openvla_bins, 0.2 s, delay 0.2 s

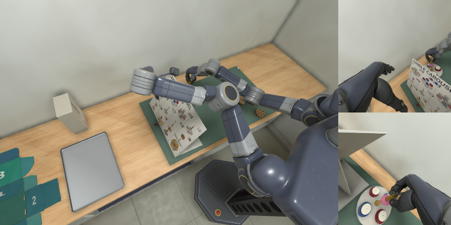R 136 -202 1083, -4 51 86, -58 -71 39, 8, tips 13 34 125, 25 56 126, 7 58 125, -10 42 56, -22 42 51. L -66 -118 723, 13 37 92, 27 88 -39, 96, tips 15 12 123, 21 -106 124, 4 -106 125, -13 -107 122, -28 -104 102. Base. Camera 981, 4 -51 -86

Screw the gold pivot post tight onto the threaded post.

128 128 128 126 166 191 0 128 128 128 128 128 128 128 128 128 128 128 128 128 128 128 127 128 128 128 128 128 255 128 128 128 128 128 128 128 128 128 128 128 128 128 128 128 128 128 128
